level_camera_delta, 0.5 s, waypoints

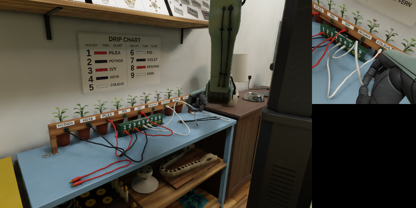R 229 362 1087, -17 96 -21, -78 0 63, 0, tips 24 46 129, 25 63 130, 8 54 76, -13 52 68. Base. Camera 1263, 0 28 96, 100 -1 0

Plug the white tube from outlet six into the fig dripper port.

R506554487505459497500t502519489i504483488m500500501r500499500 B500500500
